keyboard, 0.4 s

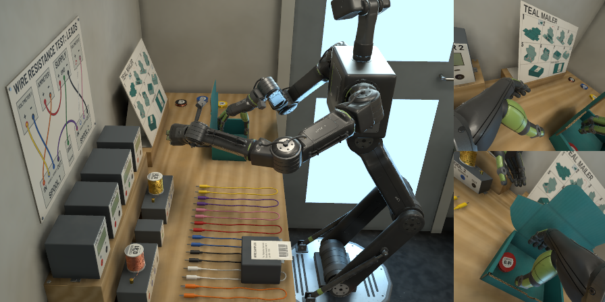R 27 945 1685, -12 99 1, -99 -12 7, 79, tips 15 0 125, 21 93 126, 4 94 125, -13 94 122, -27 95 107. L -140 884 1547, 25 62 75, 95 -1 -31, 84, tips 15 3 125, 21 -96 126, 4 -96 126, -13 -97 122, -27 -97 106. Base. Camera 1051, 0 53 85, 100 0 0

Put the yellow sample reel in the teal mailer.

R> d12 r8 w81 j1 x1 L> x1
